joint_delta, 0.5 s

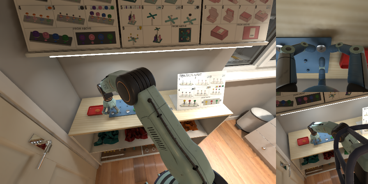R joints -16 43 79 -3 51 -26, 560 163 32, 0 0 -100, 73 69 0, 36, tips 0 -26 133, 22 13 132, -22 13 132. Torso joints 288. Base. Head -25 42. Camera 47 175 666, 67 -31 -67, -42 -91 0

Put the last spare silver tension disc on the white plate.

R501512503500484500501t500499500i501500500m499500500 B500500500
